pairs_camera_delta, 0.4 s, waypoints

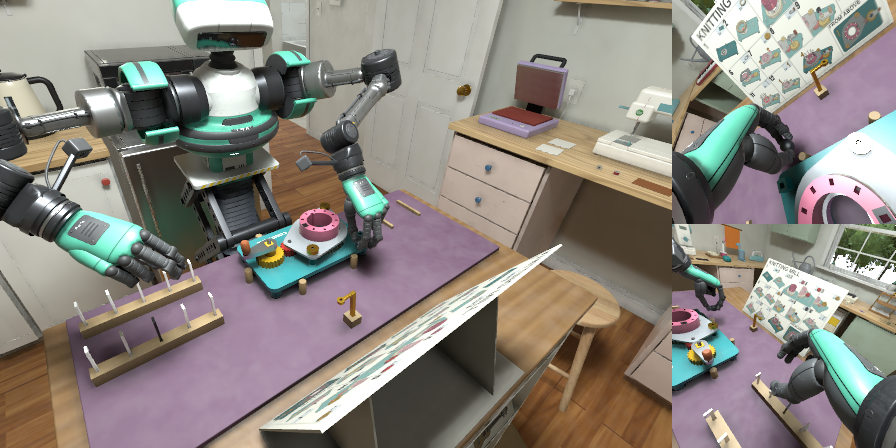R -270 66 549, 32 57 75, 88 10 -46, 37, tips 15 21 124, 24 73 126, 6 72 125, -10 40 66, -21 39 59. L 51 36 755, -4 83 56, -61 -47 64, 13, tips 15 -33 124, 23 -60 125, 6 -62 125, -10 -43 56, -22 -42 51. Base. Camera 558, 4 -82 -57

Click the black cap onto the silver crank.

R: position x=+0 y=+0 z=+0 grip=-1 thumb thumb_x=+0 thumb_y=+0 thumb_z=+0 index index_x=+0 index_y=+1 index_z=+0 middle middle_x=+0 middle_y=+0 middle_z=+0 ring ring_x=+0 ring_y=+0 ring_z=-1 little little_x=+0 little_y=+0 little_z=+0 | L: position x=-94 y=-28 z=-29 rotation rx=+0.2 ry=+0.0 rz=+0.1 grip=-13 thumb thumb_x=+2 thumb_y=-22 thumb_z=-8 index index_x=-1 index_y=+12 index_z=-4 middle middle_x=+0 middle_y=+12 middle_z=-5 ring ring_x=+0 ring_y=+0 ring_z=+0 little little_x=+1 little_y=+1 little_z=+1 | base forward=+0 left=+0 turn_left=+0.0
